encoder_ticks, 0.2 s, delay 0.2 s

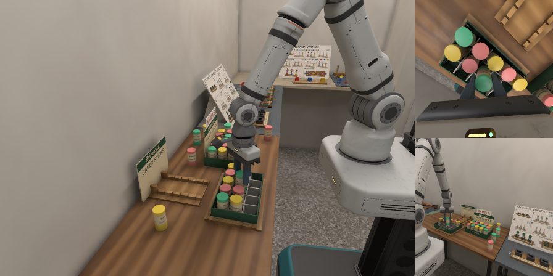R joints -19 27 125 0 27 -20, 457 139 92, 0 0 -100, 62 -78 0, 35. Torso joints 539. Base. Camera 441 801 569, 16 -88 -45, -99 -16 -4
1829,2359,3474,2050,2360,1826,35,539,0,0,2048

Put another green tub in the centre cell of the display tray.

1829,2401,3477,2050,2313,1826,29,539,0,0,2048
